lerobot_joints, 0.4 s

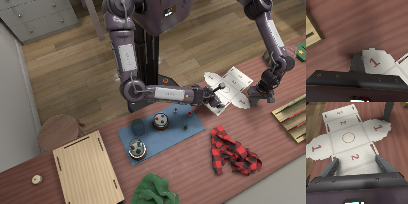R joints 45 25 -84 81 -32 -9 -137, 451 83 17, 13 65 -75, 98 -20 0, 104. L joints 59 28 -76 51 -62 -16 -121, 599 215 14, 13 -11 -99, -69 -72 -1, 0. Torso joints 821. Base. Camera 624 -498 970, -36 27 -89, 62 78 -1
{"right_j1.pos": 45.2, "right_j2.pos": 24.8, "right_j3.pos": -83.5, "right_j4.pos": 80.9, "right_j5.pos": -32.4, "right_j6.pos": -9.3, "right_j7.pos": -136.9, "right_grip.pos": 95, "left_j1.pos": 59.1, "left_j2.pos": 28.0, "left_j3.pos": -75.8, "left_j4.pos": 50.6, "left_j5.pos": -61.6, "left_j6.pos": -15.5, "left_j7.pos": -120.7, "left_grip.pos": 0, "t1.pos": 820.8, "forward.pos": 0.0, "left.pos": 0.0, "turn_left.pos": 0.0}

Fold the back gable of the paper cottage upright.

{"right_j1.pos": 45.0, "right_j2.pos": 23.9, "right_j3.pos": -84.0, "right_j4.pos": 79.3, "right_j5.pos": -32.1, "right_j6.pos": -9.4, "right_j7.pos": -137.3, "right_grip.pos": 95, "left_j1.pos": 49.3, "left_j2.pos": 42.3, "left_j3.pos": -70.5, "left_j4.pos": 69.9, "left_j5.pos": -45.3, "left_j6.pos": -10.6, "left_j7.pos": -122.0, "left_grip.pos": 0, "t1.pos": 819.9, "forward.pos": -0.2, "left.pos": 0.1, "turn_left.pos": 0.0}
